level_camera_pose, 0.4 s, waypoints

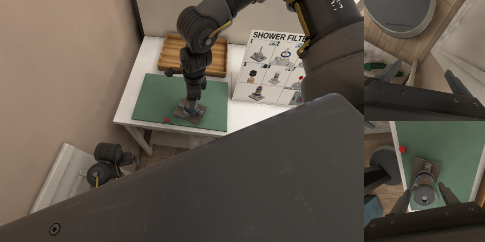R 39 523 354, 0 100 0, -3 0 100, 70. L -280 774 132, -3 100 -5, -97 -4 -22, 110. Camera 1439, 0 90 44, 100 0 0
R510631338500600500497500600070 L430694283497600495403496478110

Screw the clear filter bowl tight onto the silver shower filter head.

R510631338500600500447500585070 L430693283
